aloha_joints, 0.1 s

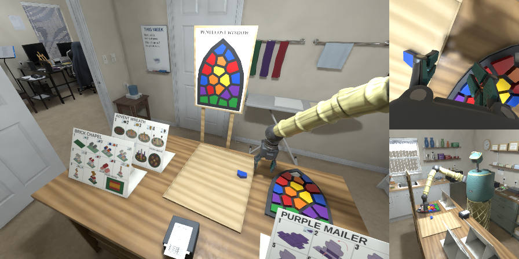R joints 124 31 13 93 -47 -40 37, 783 -398 947, 0 0 -100, -30 -95 0, 75. Torso joints 758. Base. Head 0 33. Camera 139 -2 1626, 83 0 -55, 0 -100 0
[2.164, 0.547, 0.235, 1.615, -0.824, -0.706, 0.654, 0.67, 0.758, 0.000, 0.000, 0.000, -0.003, 0.584]

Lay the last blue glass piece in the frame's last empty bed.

[2.165, 0.452, 0.193, 1.622, -0.714, -0.657, 0.931, 0.67, 0.758, 0.000, 0.000, 0.000, -0.001, 0.584]
